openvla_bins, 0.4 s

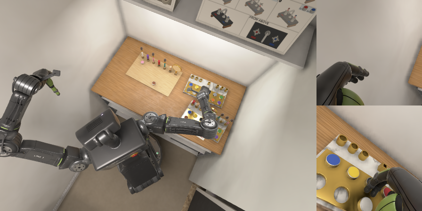R 337 -89 1359, 0 32 95, 50 -82 27, 41, tips 15 19 124, 24 75 126, 6 75 125, -10 41 63, -22 40 56. L -519 -108 851, 1 32 95, 47 83 -28, 96, tips 15 12 123, 21 -106 124, 4 -106 125, -13 -107 122, -28 -104 102. Base. Camera 1304, 0 -32 -95

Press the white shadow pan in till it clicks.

118 142 114 110 117 132 110 128 128 128 128 128 128 128 128 128 128 128 129 128 129 129 128 128 128 128 128 128 255 128 128 128 128 128 128 128 128 128 128 128 128 128 128 128 128 128 128
